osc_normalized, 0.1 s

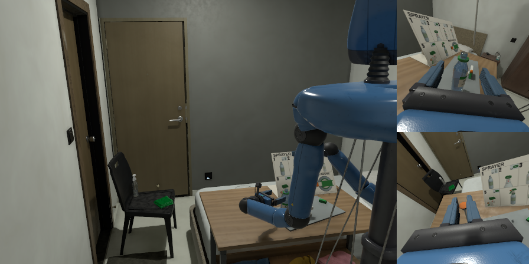R 506 -24 1188, 91 20 -37, 13 -97 -20, 20. L 469 104 971, 32 -95 -7, -95 -32 1, 85. Base. Camera -789 864 1735, 93 -24 -27, -26 -97 -2

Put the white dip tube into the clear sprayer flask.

[-0.036, 0.086, -0.003, -0.071, -0.080, 0.012, 0.61, 0.000, 0.000, 0.000, 0.000, 0.000, 0.000, -0.81, 0.000, 0.000, 0.000]
